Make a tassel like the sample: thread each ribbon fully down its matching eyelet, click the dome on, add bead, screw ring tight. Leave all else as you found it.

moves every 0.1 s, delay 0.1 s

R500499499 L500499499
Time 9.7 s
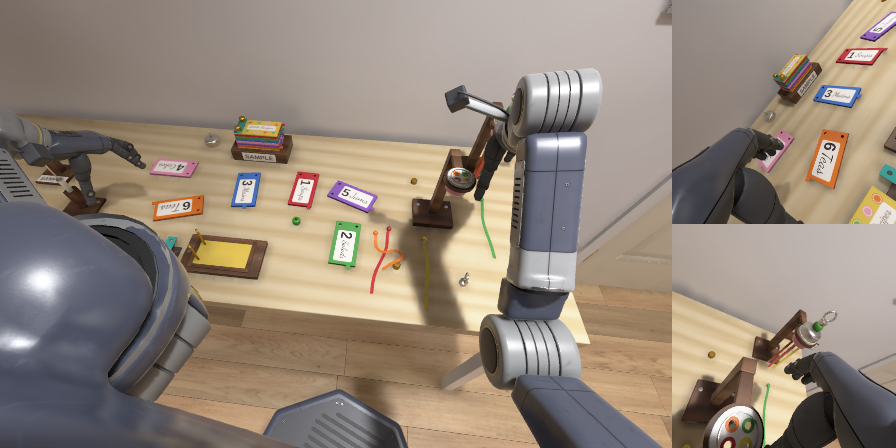C553 R573599351500600500547500588096t515488623i521606624m504606625r487607622l472604602e565603273 L392613359500600500453500412096t515512623i521394624m504394625r487393622l472396602e414606288 E528554

R501497499 L501496499
R501490498e500491500 L501490499e500491501
R501482498e500482500 L500482498e500482500
R500476498e500477501 L500476498e500478501
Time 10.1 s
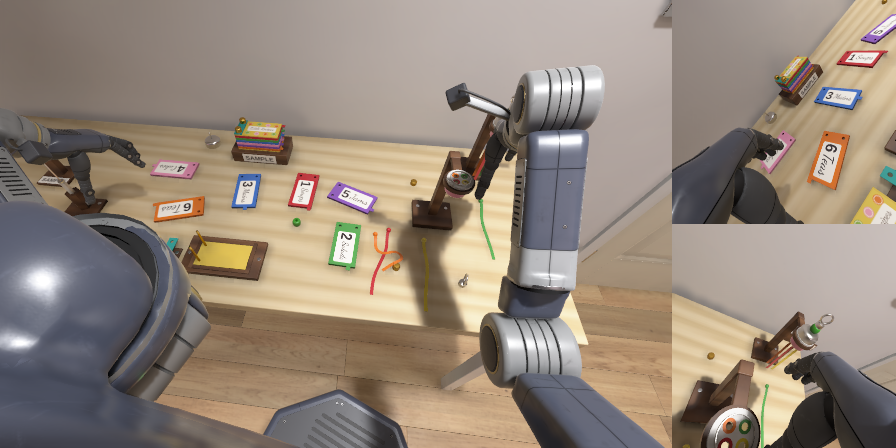C554 R573598351500600500547500588096t515488623i521606624m504606625r487607622l472604602e565604273 L392612359500600500453500412096t515512623i521394624m504394625r487393622l472396602e414607288 E528554

R500476498e500477502 L501475498e499478501
R500478499e500478501 L501477499e499479501
R501479499e500479500 L500479499e500480501
R501483499e499482499 L500483499e501481500
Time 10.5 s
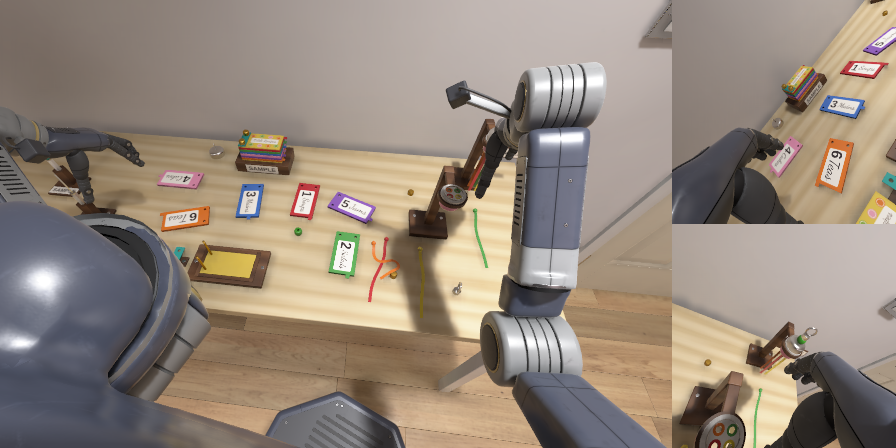C553 R573597351500600499547500588096t515488623i521606624m504606625r487607622l472604602e565603274 L392611359500600500453500412096t515512623i521394624m504394625r487393622l472396602e413607289 E528554

R501491499e499489497 L500491499e502488499
hold
L501499499
L501498499
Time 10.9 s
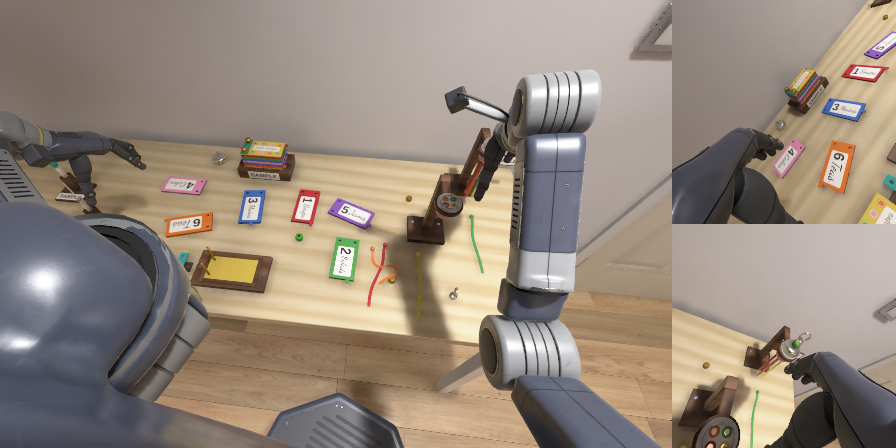C553 R573599351500600500547500588096t515488623i521606624m504606625r487607622l472604602e565603273 L392613359500600500453500412096t515512623i521394624m504394625r487393622l472396602e414606288 E528554

R500498498
hold
Lm500503500
Li498500500m500520498r500513502l500503502
